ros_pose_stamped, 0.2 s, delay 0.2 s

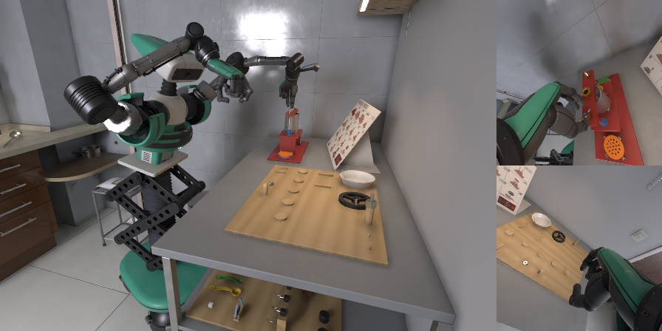R 471 -234 327, 6 0 -100, 100 1 6, 17, tips 17 24 106, 17 70 108, 6 43 74, -10 40 66, -21 39 59. L 548 325 256, 1 0 -100, 40 -92 0, 28, tips 15 -25 124, 24 -68 125, 7 -68 125, -10 -40 66, -21 -39 60. Base. Camera 781 -1035 447, -29 89 -35, 95 31 0
right_pose: {position: {x: 0.4709, y: -0.2344, z: 0.3274}, orientation: {x: 0.703, y: 0.711, z: 0.019, w: 0.020}}
right_gripper: {position: 0.0170}
right_thumb: {thumb_x: 0.0167, thumb_y: 0.0244, thumb_z: 0.1062}
right_index: {index_x: 0.0170, index_y: 0.0696, index_z: 0.1079}
right_middle: {middle_x: 0.0059, middle_y: 0.0433, middle_z: 0.0741}
right_ring: {ring_x: -0.0095, ring_y: 0.0399, ring_z: 0.0657}
right_little: {little_x: -0.0210, little_y: 0.0389, little_z: 0.0594}
left_pose: {position: {x: 0.5476, y: 0.3245, z: 0.2561}, orientation: {x: 0.979, y: 0.203, z: 0.004, w: 0.001}}
left_gripper: {position: 0.0276}
left_thumb: {thumb_x: 0.0152, thumb_y: -0.0255, thumb_z: 0.1243}
left_index: {index_x: 0.0235, index_y: -0.0681, index_z: 0.1253}
left_middle: {middle_x: 0.0066, middle_y: -0.0680, middle_z: 0.1248}
left_ring: {ring_x: -0.0100, ring_y: -0.0398, ring_z: 0.0660}
left_little: {little_x: -0.0214, little_y: -0.0387, little_z: 0.0597}
base: {forward: 0.0000, left: 0.0000, turn_left: 0.000}

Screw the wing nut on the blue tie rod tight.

right_pose: {position: {x: 0.4711, y: -0.2349, z: 0.3274}, orientation: {x: 0.703, y: 0.711, z: 0.019, w: 0.020}}
right_gripper: {position: 0.0172}
right_thumb: {thumb_x: 0.0166, thumb_y: 0.0244, thumb_z: 0.1061}
right_index: {index_x: 0.0170, index_y: 0.0688, index_z: 0.1078}
right_middle: {middle_x: 0.0057, middle_y: 0.0433, middle_z: 0.0740}
right_little: {little_x: -0.0208, little_y: 0.0388, little_z: 0.0594}
left_pose: {position: {x: 0.5466, y: 0.3245, z: 0.2349}, orientation: {x: 0.995, y: 0.105, z: 0.001, w: -0.002}}
left_gripper: {position: 0.0135}
left_thumb: {thumb_x: 0.0152, thumb_y: -0.0332, thumb_z: 0.1243}
left_index: {index_x: 0.0236, index_y: -0.0620, index_z: 0.1254}
left_middle: {middle_x: 0.0066, middle_y: -0.0623, middle_z: 0.1249}
left_ring: {ring_x: -0.0100, ring_y: -0.0397, ring_z: 0.0656}
left_little: {little_x: -0.0212, little_y: -0.0387, little_z: 0.0598}
base: {forward: 0.0000, left: -0.0001, turn_left: 0.000}
